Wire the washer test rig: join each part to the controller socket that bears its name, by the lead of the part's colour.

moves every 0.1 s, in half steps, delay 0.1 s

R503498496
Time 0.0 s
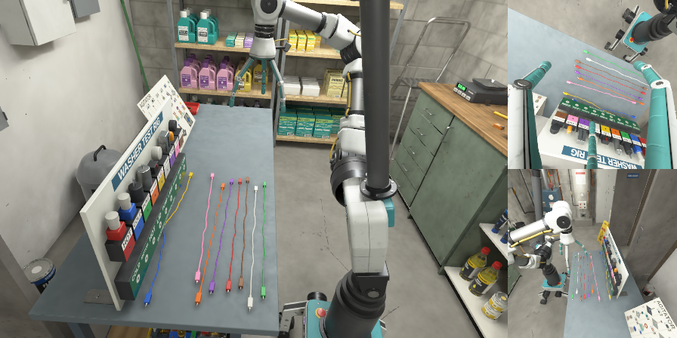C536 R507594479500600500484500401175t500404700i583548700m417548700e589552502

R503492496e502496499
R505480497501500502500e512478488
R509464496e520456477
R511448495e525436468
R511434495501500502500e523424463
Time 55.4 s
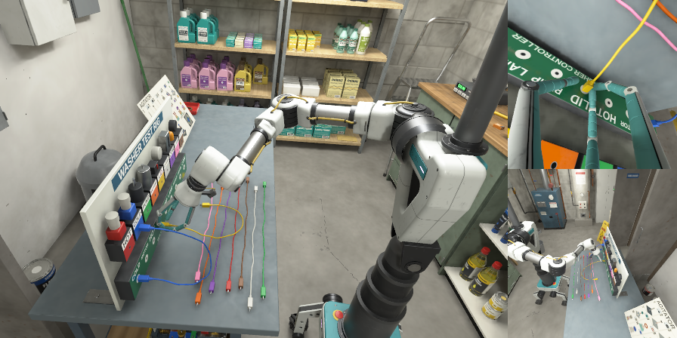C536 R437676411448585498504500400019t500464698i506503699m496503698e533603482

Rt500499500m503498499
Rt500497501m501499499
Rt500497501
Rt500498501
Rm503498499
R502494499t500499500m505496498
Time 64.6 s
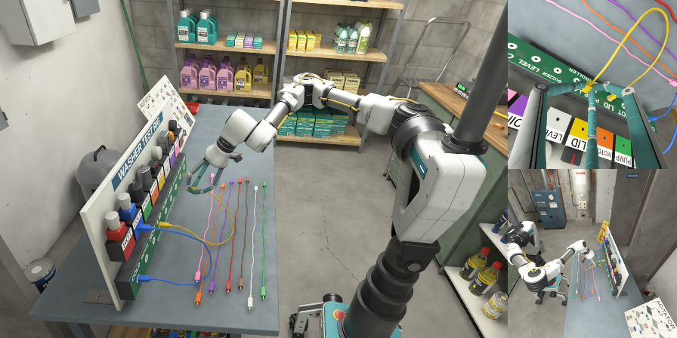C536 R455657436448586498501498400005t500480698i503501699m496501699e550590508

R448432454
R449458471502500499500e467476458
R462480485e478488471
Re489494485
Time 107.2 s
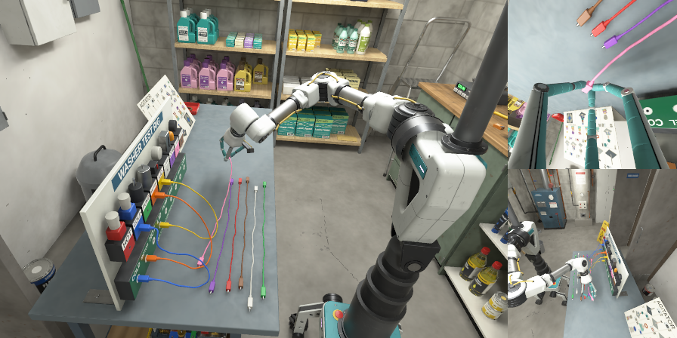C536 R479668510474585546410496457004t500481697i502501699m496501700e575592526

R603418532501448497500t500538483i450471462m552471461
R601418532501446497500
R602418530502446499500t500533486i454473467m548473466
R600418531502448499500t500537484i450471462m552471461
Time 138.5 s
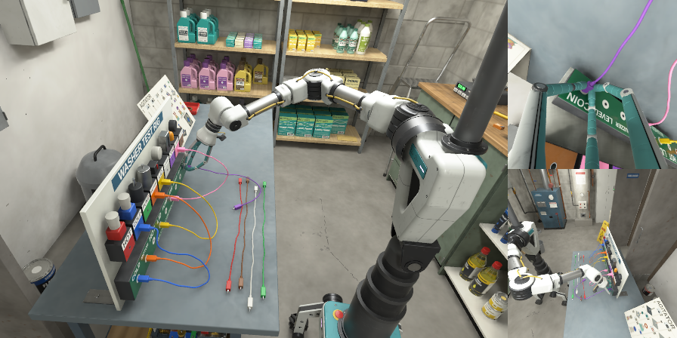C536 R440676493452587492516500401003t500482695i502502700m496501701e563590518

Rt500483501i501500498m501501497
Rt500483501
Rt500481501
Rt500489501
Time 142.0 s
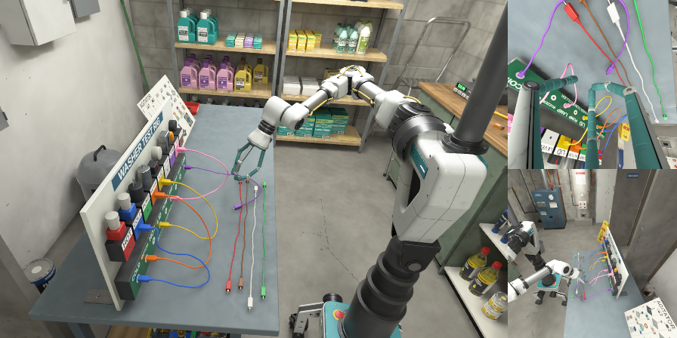C536 R492668466456586474546496411021t500460699i505502699m495502699e600589534

R520576449498490501500
R512552468
hold
hold
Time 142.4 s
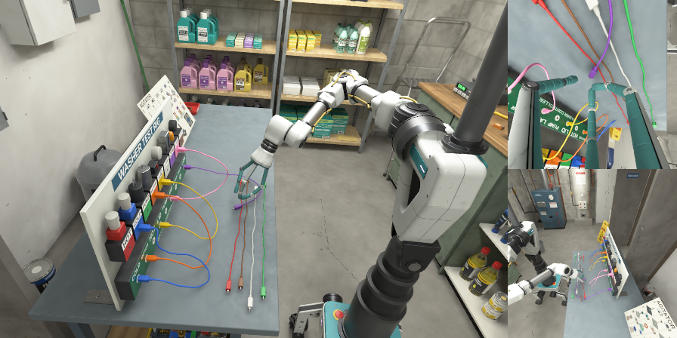C536 R496681457458586470551495414021t500460699i505502699m495502699e596593533

hold
hold
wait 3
R499498498
hold
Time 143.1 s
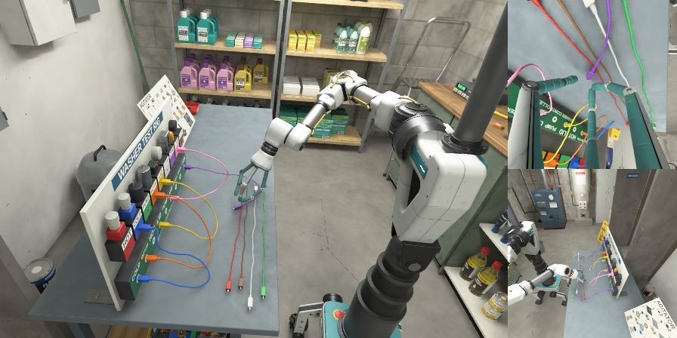C536 R496682456458586470551495414021t500460699i505502699m495502699e595594533

hold
hold
hold
R502518499500488500500
R500536500500478500500
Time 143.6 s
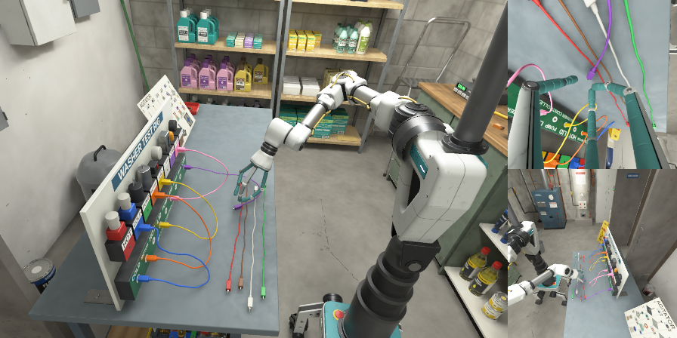C536 R496682456458586470551495414021t500460699i505502699m495502699e595594533

R498548501500470500500
R498546501500468500500
R495532504e486492498
R493516510
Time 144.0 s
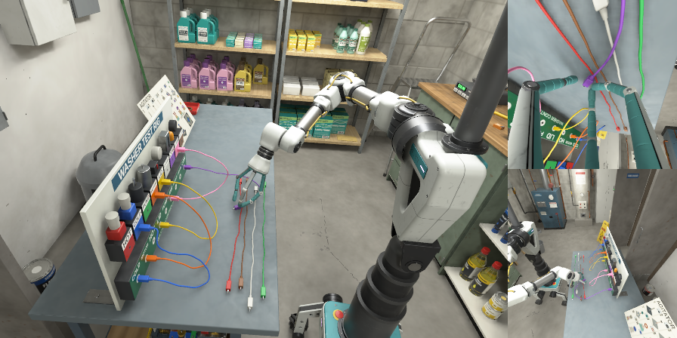C536 R496689456463586464563494422021t500460699i505502699m495502699e593595532

R492504512
R491498513500498500500
R495498509
hold
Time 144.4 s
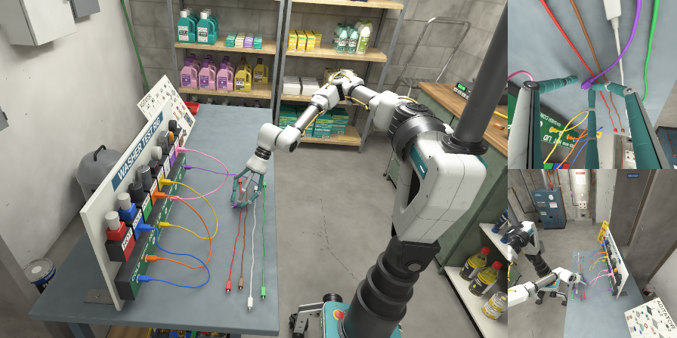C536 R495691458465585462567494426021t500460699i505502699m495502699e592594532

hold
hold
hold
R501502497503512501500t500502500i500501501m501501500
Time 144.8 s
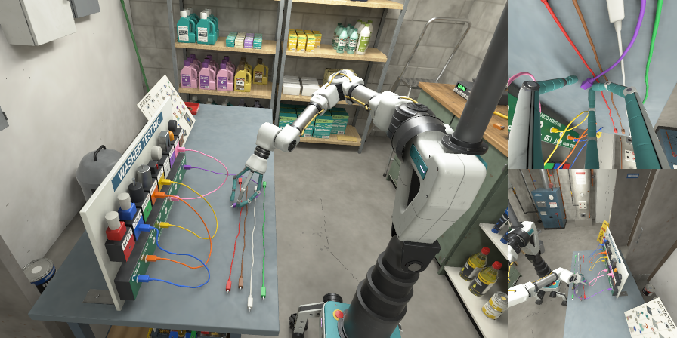C536 R494691459465585462567494426021t500460699i505502699m495502699e591593532

R503506496503522501500t500505500i497499501m503499500
R506506495500530500500t500505500
R506504495500532500500t500505500
R505500496498524501500t500505500i494497500m506498500
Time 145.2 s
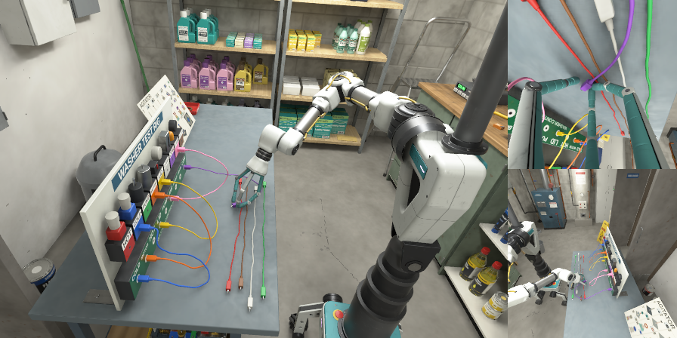C536 R494692459461586466558495419017t500465699i504501700m494502700e592595532

R502500495t500505500
Rt500505500m508498499
R500500496500502500500t500505500
Rt500505500i496499498
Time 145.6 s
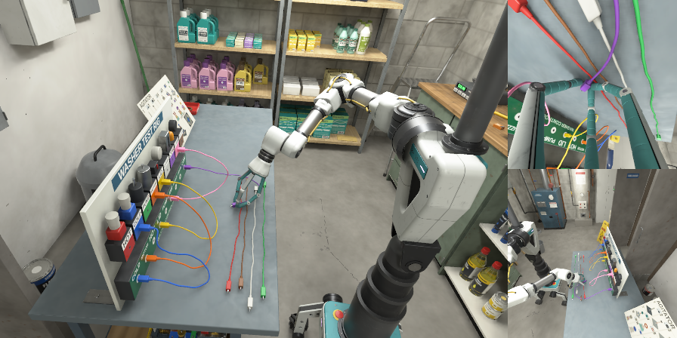C536 R494692459458585469551494414012t500472699i503500701m494500702e593597532

Rt500505500m507499498
Rt500505500
Rt500509497i484492493m518493492
Rt500519493i472485485m531485484
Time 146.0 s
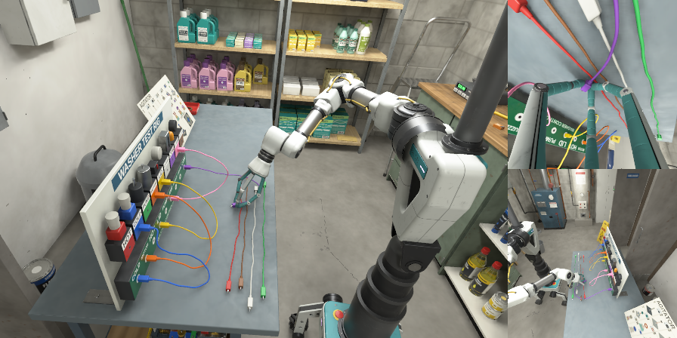C536 R494692459458586470551494414009t500476700i503500701m495500702e593597532

Rt500527490i462480477m540479476
R501500497m540480476
hold
R501498497t500530488i458477472m545477471
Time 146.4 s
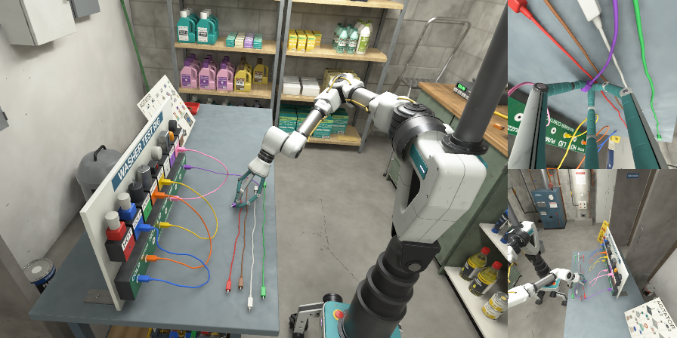C536 R494692459458586469551494414005t500479698i502500700m496500701e593597532

R499484498500502500500t500538484i449472462m553472461
R495468498500504500500t500539483i448471460m555471459
R480442496503510501500i447470459m555471458
R463422495503518501500t500538483
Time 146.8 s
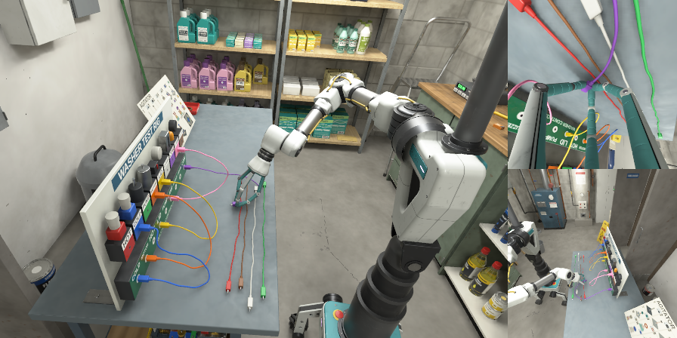C536 R494690459458586470550494414004t500481697i502501700m496500701e593596532

R441406497503524501500
R425398495503530501500m555470458
R412394497504532500500e438462480
R405394496504534500500e428458474
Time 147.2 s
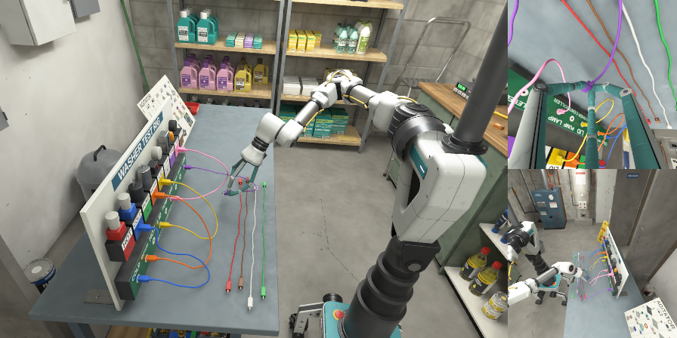C536 R484675459454586477538496408004t500481697i502501700m496501701e589593531

R402394497505534502500e423456467
R400396498505534502500e424458465
R400400498504534503500e421454457
R397402497504534503500e421454453
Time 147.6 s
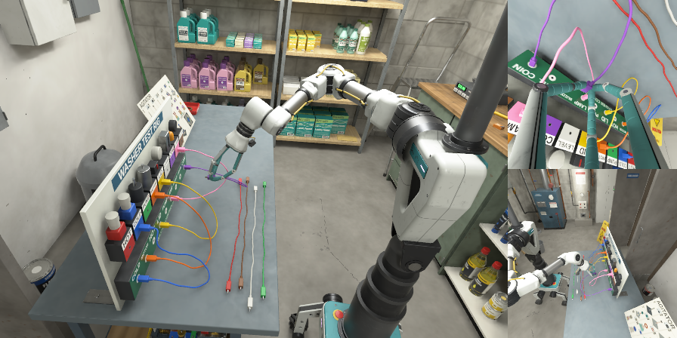C536 R468659460450586488521498402004t500481697i502501700m496500701e576586526

R399414496504532503500e421460449
R403428496503528501500
R417452497503520501500
R433472498
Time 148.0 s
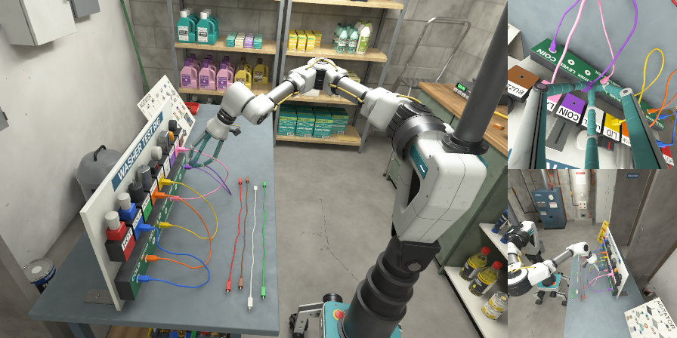C536 R454648460449586497506499400004t500481696i502501700m496500701e564579518

R458484500
hold
R493496499
hold
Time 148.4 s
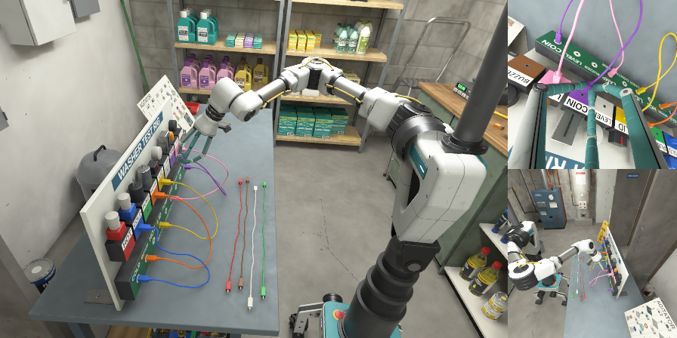C536 R445644461449586500501500400004t500481696i502501700m496500701e557578513

R501498497
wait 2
R497496497499486498500
R490496498500474496500
R486496498500474496500
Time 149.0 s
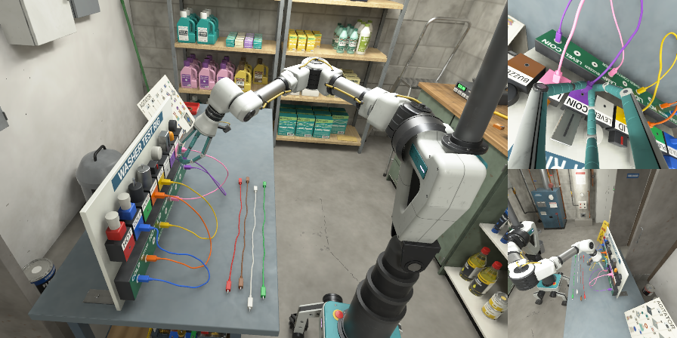C536 R444644461448586500501500400004t500481696i502501700m496500701e557578513

R486498498
R486498498
R488498497
R490496498
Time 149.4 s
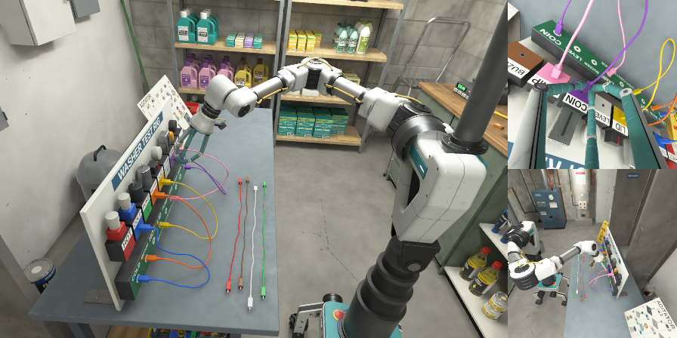C536 R442644460451587493513500401004t500481696i502501700m496501701e556578513

Rt500537484
hold
hold
hold
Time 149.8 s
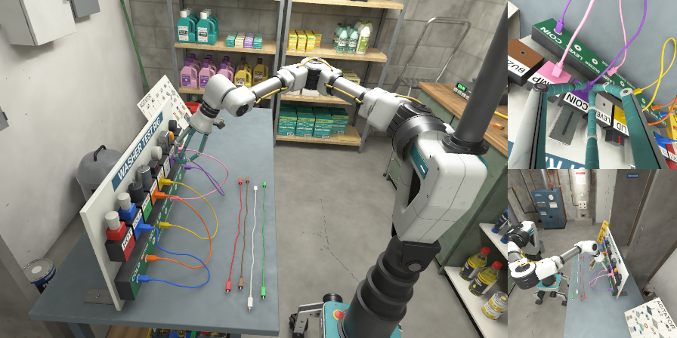C536 R441644460451587493513500401004t500482696i502502700m496501701e556578512

hold
hold
hold
hold
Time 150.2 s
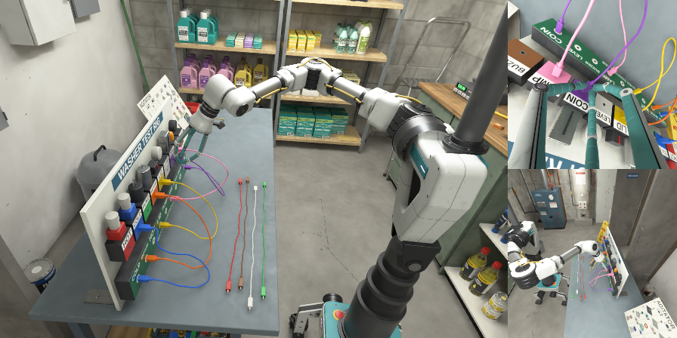C536 R441644460451587493513500401004t500482696i502502700m496501701e556578512

hold
R475500498
R457500498
R457500498
R471500498
R486500498e496498497
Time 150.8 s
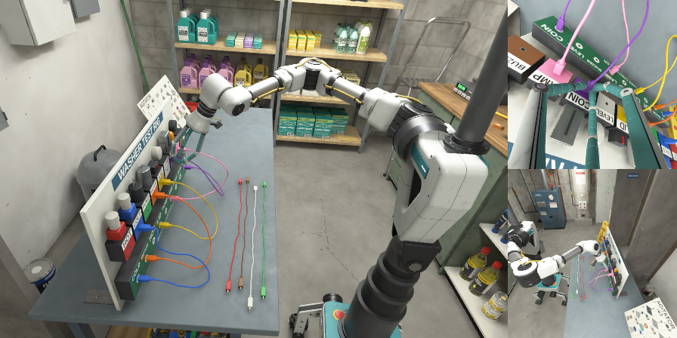C536 R439644461452587493513500401003t500483695i503502701m498502701e553578510

R498500496
R501500497
hold
hold
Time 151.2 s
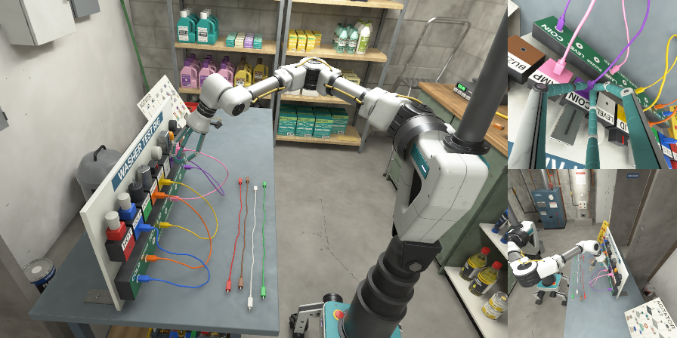C536 R439644460451587493513500401003t500483695i504502701m498502701e554577510

hold
hold
Rt500483501i499499497m499499497
hold
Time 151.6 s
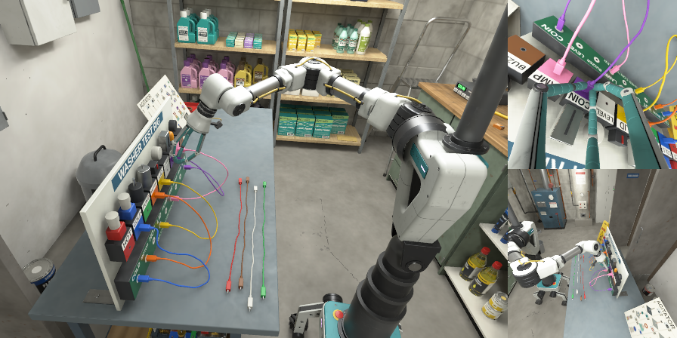C536 R439644460451587493513500401003t500483695i504502701m498502701e554577511

Rt500482501
Rt500486501
Rt500496501m502499498
Rt500502501m504497498
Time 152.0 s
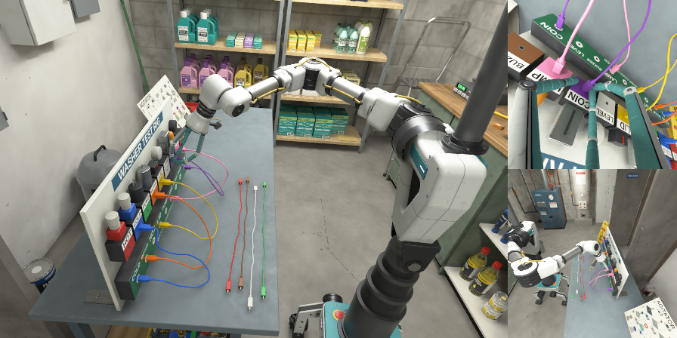C536 R438644460451587493514500401022t500460697i506503699m495503699e554578511

Rt500505500m506496497
Rt500503500m507495497
Rm508493497
hold
Rm504496498
Rm505496497
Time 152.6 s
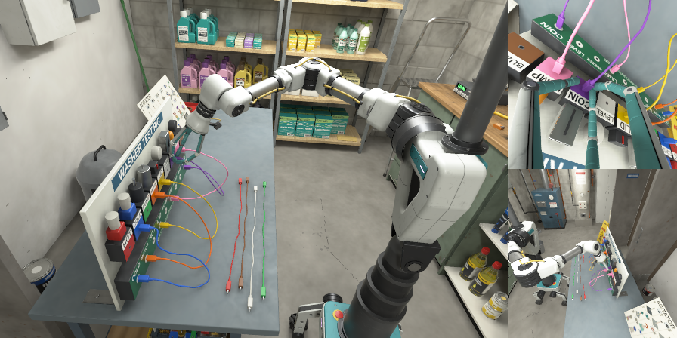C536 R438644460451587493514500401018t500465697i506503699m496502698e554578511

hold
Rm506495496
R504496500m507494496
R513482499
R523466498500502500500m508493495
R540450501500508500500
R554446506500516500500t500499501m504497499
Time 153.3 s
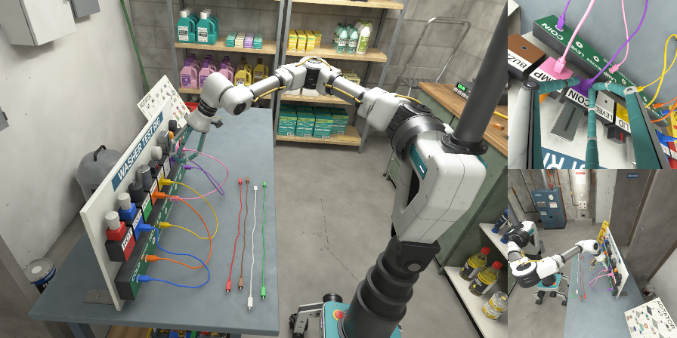C536 R439643460451587493513500401017t500465697i506503699m497500697e555577511

R565458512500528500500t500497502m498505503
R570478518500540500500t500496502m496506504
R573498524501546502500m496506503e533496524
R573512528499550503500e533500524
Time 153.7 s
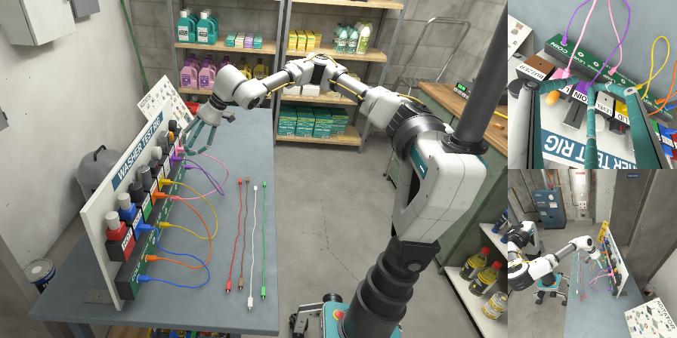C536 R450636463450587501497499400020t500461699i505504699m498497697e560574515

R571522529499552503500t500499500
R567528531498552501500
R564530532500552500500
R562534533500552500500
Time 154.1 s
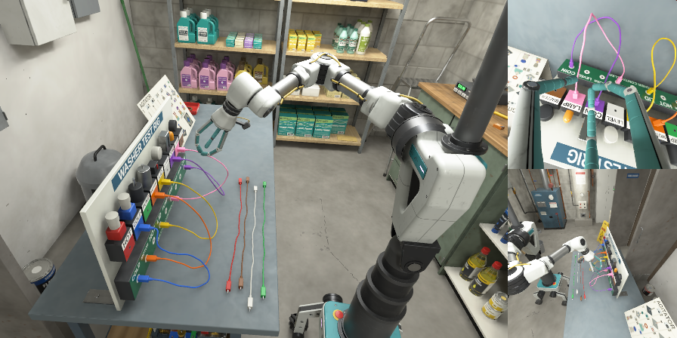C536 R459639468451586513473499404021t500460699i505503699m496500698e565575519

R560536534501552502500
R557540533501552502500
R555542534501552502500
R553544537499552503500
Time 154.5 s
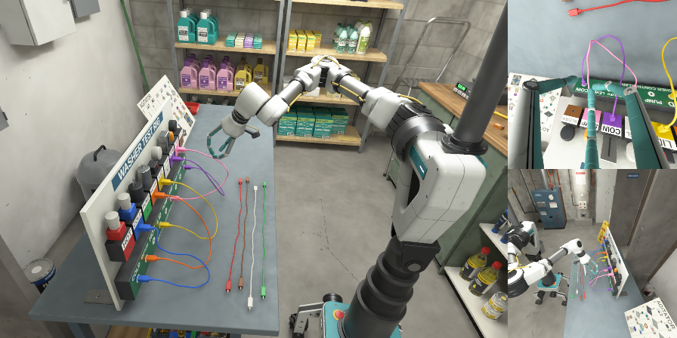C536 R470646476457586528444498417021t500460699i505503699m495500698e567577520

R551546538498552501500e504516505
R549548539498552501500
R546548538501552502500
R544552537501552502500
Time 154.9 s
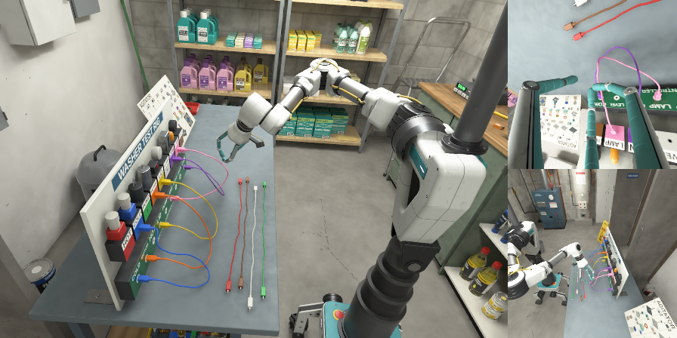C536 R479654483465586538423497437021t500460699i505503699m495500698e567580521

R539554537501552502500
R535556537500552500500
R531560534500552500500
R529564533501552502500
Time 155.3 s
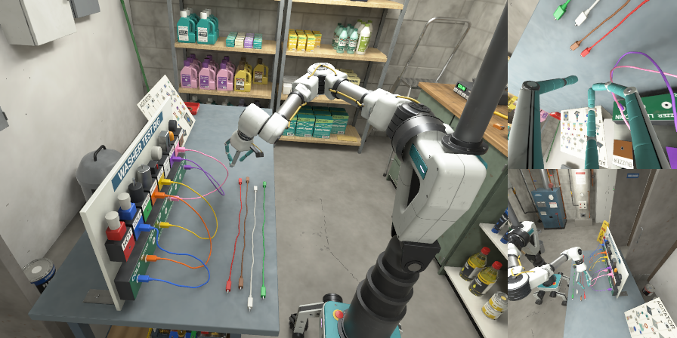C536 R485663490477586546408496461021t500460699i505503699m495500698e566584520

R522568529501552502500e482530489
R518572525499550503500e481530487
R513572518499540503500
R510570513500528500500
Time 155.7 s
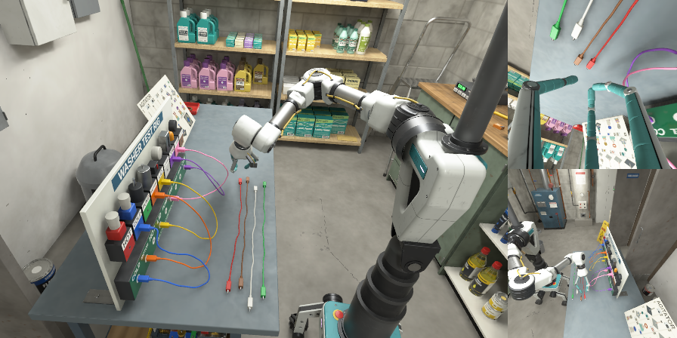C536 R489674495490586551401495488021t500460699i505503699m495500698e563589519

R506548508500516500500
R504526503
hold
hold
